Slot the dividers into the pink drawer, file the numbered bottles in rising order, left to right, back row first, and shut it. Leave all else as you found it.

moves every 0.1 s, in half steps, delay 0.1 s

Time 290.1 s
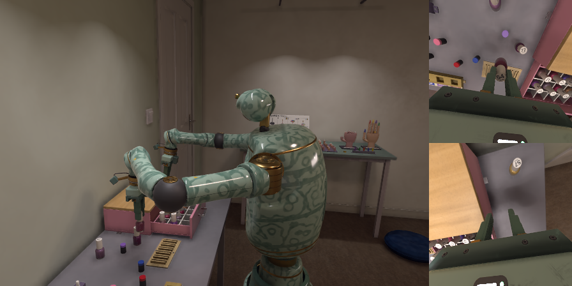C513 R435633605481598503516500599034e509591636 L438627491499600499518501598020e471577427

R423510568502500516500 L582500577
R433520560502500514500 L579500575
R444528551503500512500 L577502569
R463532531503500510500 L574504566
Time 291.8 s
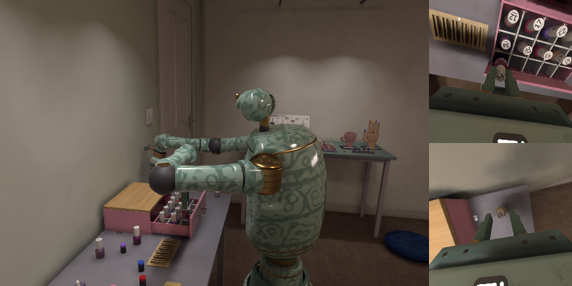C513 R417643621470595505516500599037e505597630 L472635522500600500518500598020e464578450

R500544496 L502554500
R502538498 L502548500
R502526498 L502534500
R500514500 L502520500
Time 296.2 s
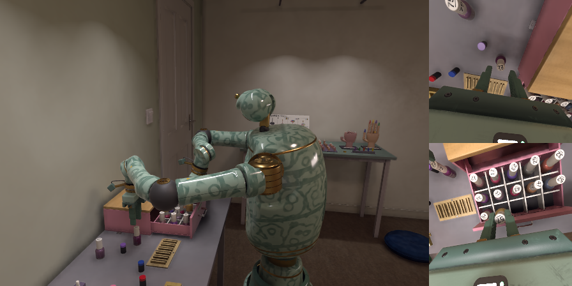C513 R475634534469595505517500599020e488580604 L426640503500600500518500598037e466585442

hold
R500500500
hold
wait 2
R500514500 L502512500
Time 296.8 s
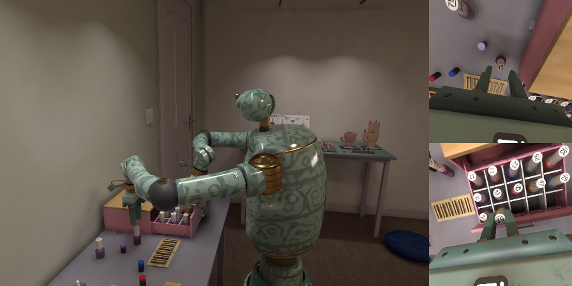C513 R474635534469595505516500599020e488580604 L426640503500600500518500598037e466585442

R498530500 L502526500
R498548500e504548500 L500540500
R500554500e506554501 L500544500
R502546500500500500500 L502538500
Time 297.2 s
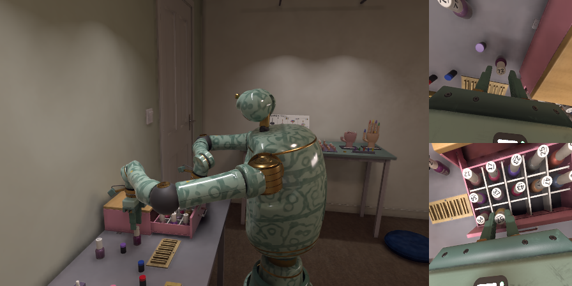C513 R474644534469595505516500599020e489589604 L426648503500600500518500598037e466589442

R502532500 L502526500
R502522500 L502514500
R500514500 L500506502
hold
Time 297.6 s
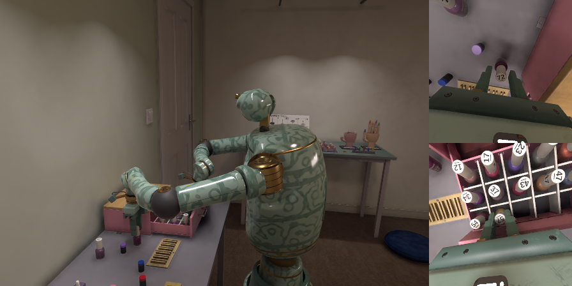C513 R474648534469595505516500599020e490593604 L426651503500600500518500598037e467592443

R500510502 L500500500
hold
hold
R502508502500500498511 L500498500500500500463
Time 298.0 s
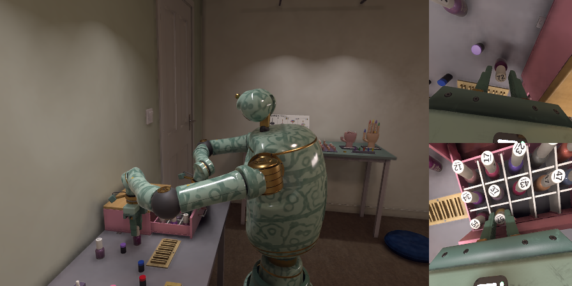C513 R474648534469595505516500599019e490593604 L426651503500600500518500598037e467592443

hold
R500502500
hold
R500494500
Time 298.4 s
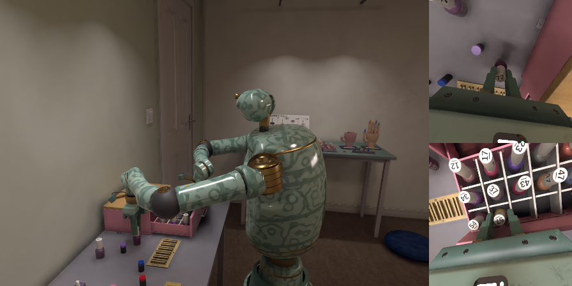C513 R474649534470595505516500599030e490593604 L426651503500600500518500598020e467592443

R500492500 L500496500
R500478500 L500480500
R502464502 L502458500
R507452509 L502432502
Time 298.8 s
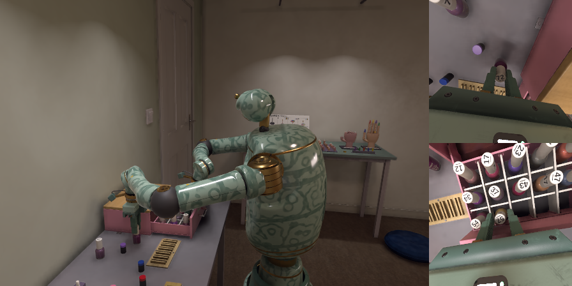C513 R474645534470595505516500599030e489590604 L426647503500600500518500598020e466589442

R511450523500500498500 L502412502
R522456552499500494500 L509396507
R534468579499500490503e532480579 L516392514
R540480598499500490500e548492597 L532396528
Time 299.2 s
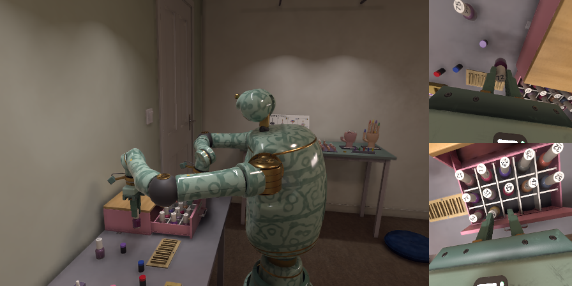C513 R478636544473596504516500599033e492583614 L427627504500600500518500598020e465578442

R541490604499500488500e561500604 L550412544
R543496604501500488500e568504601 L568446560
R543500604501500488500 L581476571
R541502606499500488500 L588494576
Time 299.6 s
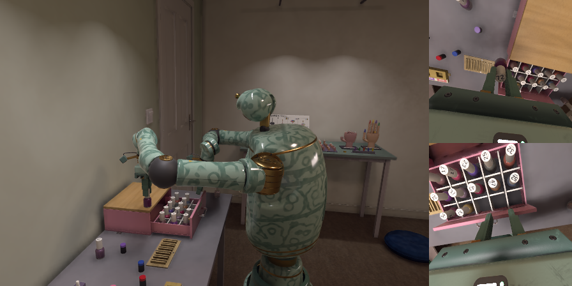C513 R487635566481598503516500599033e507583636 L440615516500600500518500598020e465568447

R543500606499500488500 L586498576
R543500606499500488500 L586500576
R543502604501500488503 L586504576
R540502602501500488500 L581510573
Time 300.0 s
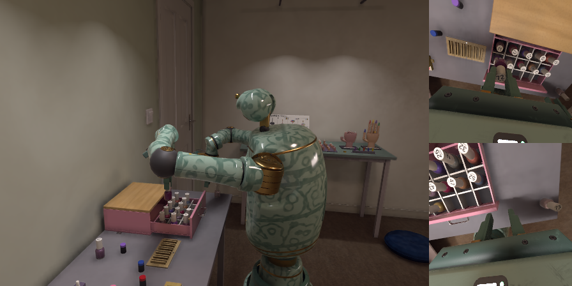C513 R495635587489599501516500599036e531583653 L458615532500600500518500598020e464564459

R540502598499500490500 L574520566
R537504594499500490500 L567532558
R535508589501500490500 L558542551
R532514581501500490500 L543552539
